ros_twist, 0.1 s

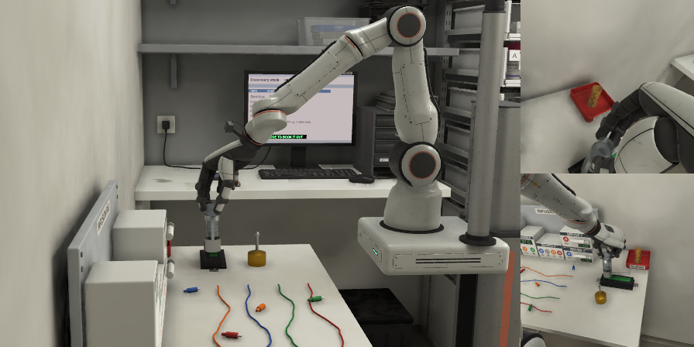R 599 -35 1045, 19 20 -96, 60 -80 -5, 23, tips 22 44 177, 34 88 178, 9 90 177, -15 61 80, -31 59 73. Camera 628 1717 1460, -9 -98 -18, -100 9 1

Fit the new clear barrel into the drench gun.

twist: {linear: {x: 0.000, y: 0.000, z: 0.000}, angular: {x: 0.00, y: 0.00, z: 0.00}}
gripper: {position: 0.009}
thumb: {thumb_x: 0.001, thumb_y: -0.044, thumb_z: 0.012}
index: {index_x: 0.000, index_y: 0.000, index_z: 0.000}
middle: {middle_x: 0.002, middle_y: 0.015, middle_z: 0.003}
ring: {ring_x: 0.000, ring_y: 0.000, ring_z: 0.000}
little: {little_x: 0.000, little_y: 0.000, little_z: 0.000}
